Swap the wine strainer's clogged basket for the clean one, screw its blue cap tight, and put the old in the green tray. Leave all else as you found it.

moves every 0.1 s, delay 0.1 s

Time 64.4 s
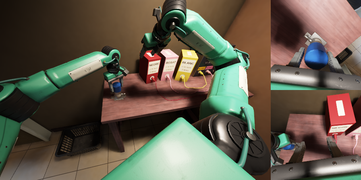C543 R518548366474580554590500543059e612549341 L473597352500600499443499418062e410551284 E466543

L499499499500441501500
L500499499500442501500
L501499498500442500500
L500499498500441500500
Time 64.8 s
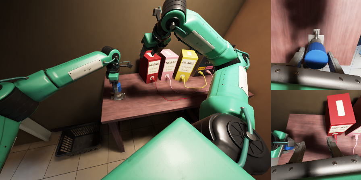C543 R518548366474580554590500543059e612549341 L473597352499600499528499404062e410550284 E466543

L499499499500442500500e501504501
L500499499500442500500
L500499498500441501500
L500499498500442501500
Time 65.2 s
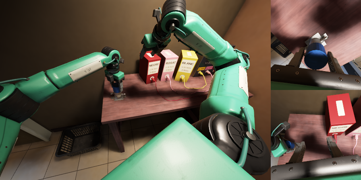C543 R518549366474580554590500543059e612549341 L473598352500600499593500462062e410552284 E466543

L500498499500442500500
L499499499500442500500
L499499498500443501500
L500499498500453501500
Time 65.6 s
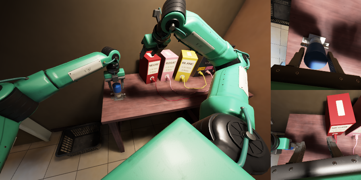C543 R518549366474580554590500543059e612549341 L473597352500600499588501548062e410551284 E466543

L500499499500466500486
L500499499
L500499498500501500500
L500499499500518500500
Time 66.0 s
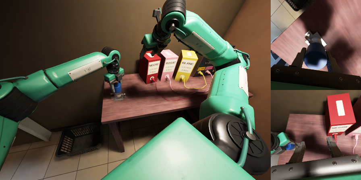C543 R518549366474580554590500543059e612549341 L473597352500600499562501579052e410550284 E466543

L500499499500531500500
L500499499500544500495
L500499499500554499500
L500499499501558499500
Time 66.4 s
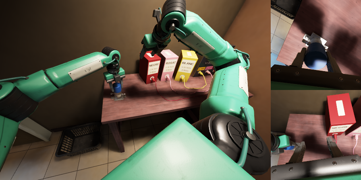C543 R518549366474580554590500543059e612549341 L473597352499600499594501535052e410551284 E466543

L500499499500558499500
L500499499500558499500
L500499499500559499500
L500499499500559499500
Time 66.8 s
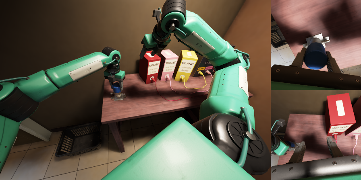C543 R518549366474580554590500543059e612549341 L473598352499600499586501449052e410551285 E466543

L500499499500558499500
L500499499500558499500
L500499499499558499500
L500499499499558499500
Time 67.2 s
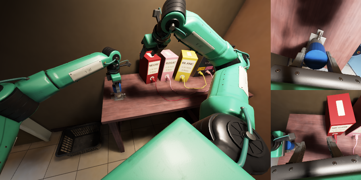C543 R518549366474580554590500543059e612549341 L473598352499600500514500401052e410551285 E466543

L500499499499559499500
L500499499499559499500e501507500
L500499499499558499500
L500499499499558499500
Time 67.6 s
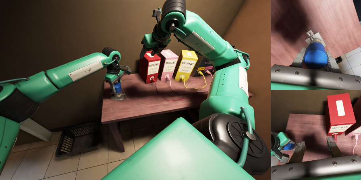C543 R518548366474580554590500543059e612549341 L473597352499600500432500427052e410552284 E466543

L500499499499558500500
L500499499499558500500
L500499499499557500500
L500499499499548500500
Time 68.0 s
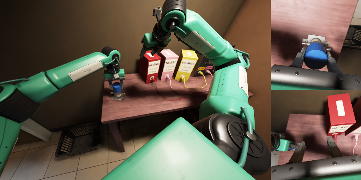C543 R518548366474580554590500543059e612549341 L473597352500600500400500507052e410552284 E466543

L500499499499535500500
L500499499499519500500
hold
hold
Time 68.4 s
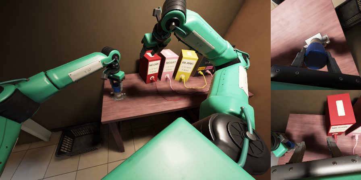C543 R518548366474580554590500543059e612549341 L473597352500600500413500549052e410553285 E466543

L500499499500500500500
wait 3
L500499499500497500510
L500499499500492500500
L500499499499480500500
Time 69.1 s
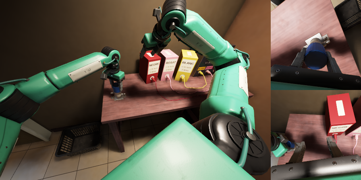C543 R518548366474580554590500543059e612549341 L473597352500600500412500548052e410553284 E466543

L500499499499468500500
L501499499500455500500
L501499499500445500500
L500499498499442500500
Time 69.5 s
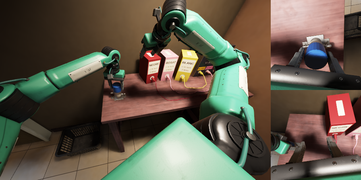C543 R518548366474580554590500543059e612549341 L474597352500600500400500493062e410552284 E466543

L499499498499442500500
L499499498500442500500
L500499498500442500500
L500499498500441500500
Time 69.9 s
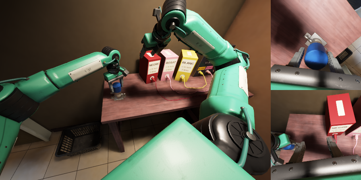C543 R518548366474580554590500543059e612549341 L473597352500600499443499418062e410551284 E466543

L500499499500441501500
L499499499500442500500
L500499499500442500500
L500499498500442500500
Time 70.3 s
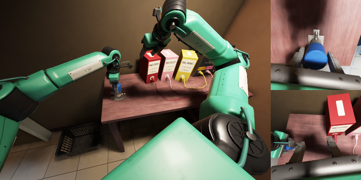C543 R518548366474580554590500543059e612549341 L473597352500600499529499404062e410550284 E466543

L500499498500442500500
L499499499500441501500
L499498499500441501500e502503501
L500498498500442500500
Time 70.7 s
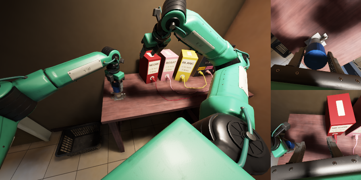C543 R518548366474580554590500543059e612549341 L473597352499600499593500463062e410550284 E466543

L500499498500442500500
L500500499500442500500
L500499499500444500500
L500499498500453501500
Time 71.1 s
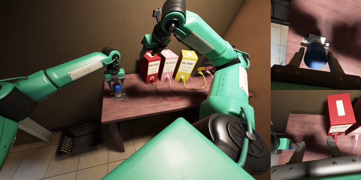C543 R518549366474580554590500543059e612549341 L473598352500600499588500548062e410550284 E466543

L500499498500465501485
hold
L499499499500501500500
L499499499500518500500
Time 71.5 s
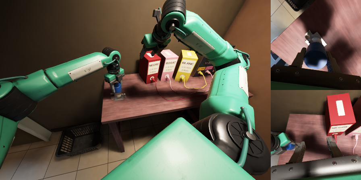C543 R518549366474580554590500543059e612549341 L473598352499600499561501579052e410550284 E466543

L499499499500532499500
L499499500500545499500
L499499500500554499500
L500499500500558499500
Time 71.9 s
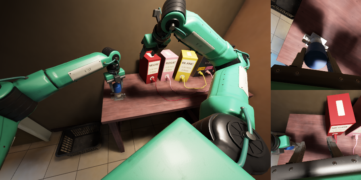C543 R518549366474580554590500543059e612549341 L473598352499600499594501535052e410550284 E466543

L500499500500558499500
L500499500500559499500
L500499500500559499500
L500499500500559499500
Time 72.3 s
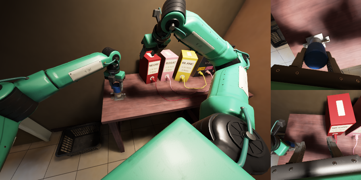C543 R518549366474580554590500543059e612549341 L473598352499600499586501449052e410551284 E466543

L500499500500559499500
L501499500499559499500
L501499499499559499500
L501499499499559499500
